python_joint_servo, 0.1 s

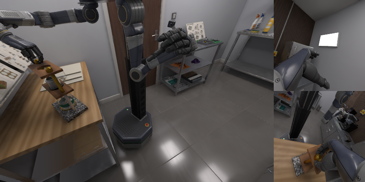R joints 28 88 -81 56 120 -104 -100, 502 -136 1179, 0 0 -100, -70 71 0, 19, tips 15 27 125, 24 62 125, 6 62 125, -10 40 65, -22 39 59. L joints 88 11 20 113 101 -93 -10, 239 478 1280, 92 -28 -26, -38 -63 -67, 96, tips 15 12 123, 21 -106 124, 4 -106 125, -13 -107 122, -28 -104 102. Torso joints 744. Base. Camera 497 667 1385, -53 -58 -62, -71 70 -5
right.servo_j([0.483, 1.542, -1.422, 0.985, 2.103, -1.821, -1.737])
right.gripper.move(0.019)
right.move_thumb(0.015, 0.027, 0.125)
right.move_index(0.024, 0.062, 0.125)
right.move_middle(0.006, 0.062, 0.125)
right.move_ring(-0.010, 0.040, 0.065)
right.move_little(-0.022, 0.039, 0.059)
left.servo_j([1.543, 0.196, 0.343, 1.968, 1.768, -1.617, -0.179])
left.gripper.move(0.096)
left.move_thumb(0.015, 0.012, 0.123)
left.move_index(0.021, -0.106, 0.124)
left.move_middle(0.004, -0.106, 0.125)
left.move_ring(-0.013, -0.107, 0.122)
left.move_little(-0.028, -0.104, 0.102)
torso.move(0.744)
base.move(0.000, 0.000, 0.000)

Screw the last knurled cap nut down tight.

right.servo_j([0.488, 1.535, -1.421, 0.987, 2.103, -1.813, -1.731])
right.gripper.move(0.002)
right.move_thumb(0.017, 0.055, 0.116)
right.move_index(0.022, 0.052, 0.122)
right.move_middle(0.005, 0.050, 0.120)
right.move_ring(-0.010, 0.040, 0.063)
right.move_little(-0.021, 0.039, 0.057)
left.servo_j([1.543, 0.197, 0.343, 1.968, 1.767, -1.617, -0.179])
